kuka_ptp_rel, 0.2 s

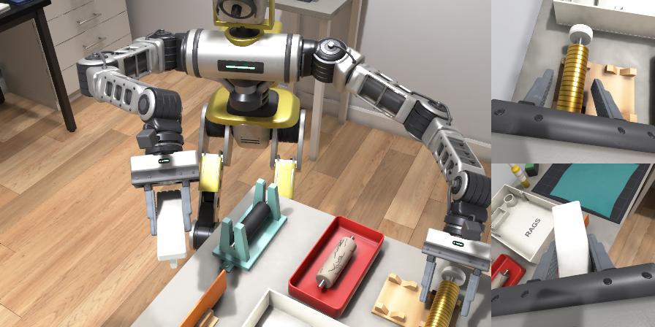R joints 105 14 -87 62 -109 60 38, 683 -27 1002, 73 22 -64, 29 -96 0, 43. L joints 70 55 -53 58 -96 58 -32, 654 450 844, 69 -19 -70, -39 -91 -14, 59. Torso joints 241. Base. Camera 1227 188 1599, -77 -12 -63, -15 99 -2

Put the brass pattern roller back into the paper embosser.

R: GRIP(32.2)
L: PTP_REL {A1 -1.20, A2 -0.48, A3 -0.01, A4 -0.84, A5 0.32, A6 -1.37, A7 -0.89}
